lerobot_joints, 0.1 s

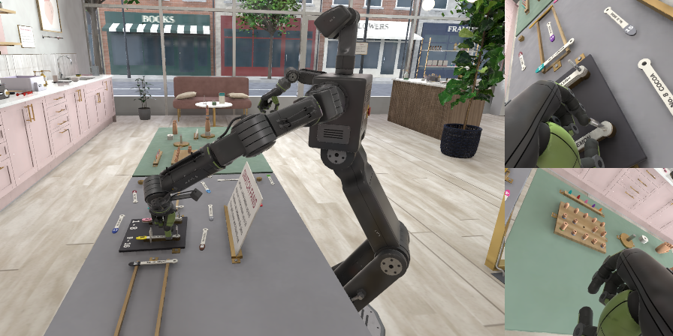R joints 88 88 -79 119 81 -63 22, 431 -367 268, 1 0 -100, 98 20 1, 8, tips 18 30 107, 18 63 108, 6 43 74, -10 41 66, -21 39 60. L joints 69 72 -103 61 146 -54 -98, 425 496 22, 0 0 -100, -52 85 0, 8, tips 17 -30 107, 18 -64 108, 7 -43 74, -10 -40 66, -22 -39 59. Torso joints 460. Base. Camera -158 1262 561, 36 -88 -32, -92 -39 2
{"right_j1.pos": 87.6, "right_j2.pos": 88.3, "right_j3.pos": -78.6, "right_j4.pos": 118.9, "right_j5.pos": 81.0, "right_j6.pos": -62.6, "right_j7.pos": 21.8, "right_grip.pos": 9, "right_thumb_x.pos": 17.6, "right_thumb_y.pos": 30.1, "right_thumb_z.pos": 106.9, "right_index_x.pos": 18.0, "right_index_y.pos": 63.4, "right_index_z.pos": 108.0, "right_middle_x.pos": 6.0, "right_middle_y.pos": 43.3, "right_middle_z.pos": 74.1, "right_ring_x.pos": -9.6, "right_ring_y.pos": 40.6, "right_ring_z.pos": 65.7, "right_little_x.pos": -21.1, "right_little_y.pos": 38.7, "right_little_z.pos": 59.8, "left_j1.pos": 68.7, "left_j2.pos": 72.4, "left_j3.pos": -103.4, "left_j4.pos": 61.4, "left_j5.pos": 146.5, "left_j6.pos": -54.3, "left_j7.pos": -98.3, "left_grip.pos": 9, "left_thumb_x.pos": 17.3, "left_thumb_y.pos": -30.3, "left_thumb_z.pos": 106.6, "left_index_x.pos": 17.6, "left_index_y.pos": -63.6, "left_index_z.pos": 107.9, "left_middle_x.pos": 6.5, "left_middle_y.pos": -43.5, "left_middle_z.pos": 74.1, "left_ring_x.pos": -9.6, "left_ring_y.pos": -40.4, "left_ring_z.pos": 65.6, "left_little_x.pos": -21.6, "left_little_y.pos": -38.9, "left_little_z.pos": 59.4, "t1.pos": 459.9, "forward.pos": 0.0, "left.pos": 0.0, "turn_left.pos": 0.0}

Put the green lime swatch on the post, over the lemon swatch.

{"right_j1.pos": 87.6, "right_j2.pos": 88.3, "right_j3.pos": -78.6, "right_j4.pos": 119.0, "right_j5.pos": 81.0, "right_j6.pos": -62.6, "right_j7.pos": 21.8, "right_grip.pos": 8, "right_thumb_x.pos": 17.7, "right_thumb_y.pos": 29.2, "right_thumb_z.pos": 106.8, "right_index_x.pos": 18.0, "right_index_y.pos": 63.2, "right_index_z.pos": 107.9, "right_middle_x.pos": 5.7, "right_middle_y.pos": 43.5, "right_middle_z.pos": 73.8, "right_ring_x.pos": -9.7, "right_ring_y.pos": 40.6, "right_ring_z.pos": 65.4, "right_little_x.pos": -20.5, "right_little_y.pos": 38.8, "right_little_z.pos": 59.1, "left_j1.pos": 71.7, "left_j2.pos": 74.8, "left_j3.pos": -102.8, "left_j4.pos": 64.6, "left_j5.pos": 143.0, "left_j6.pos": -55.7, "left_j7.pos": -94.6, "left_grip.pos": 8, "left_thumb_x.pos": 17.4, "left_thumb_y.pos": -30.2, "left_thumb_z.pos": 106.6, "left_index_x.pos": 17.4, "left_index_y.pos": -63.4, "left_index_z.pos": 107.7, "left_middle_x.pos": 6.5, "left_middle_y.pos": -43.6, "left_middle_z.pos": 73.7, "left_ring_x.pos": -9.6, "left_ring_y.pos": -40.4, "left_ring_z.pos": 65.6, "left_little_x.pos": -21.0, "left_little_y.pos": -38.6, "left_little_z.pos": 59.8, "t1.pos": 459.9, "forward.pos": 0.0, "left.pos": 0.0, "turn_left.pos": 0.0}
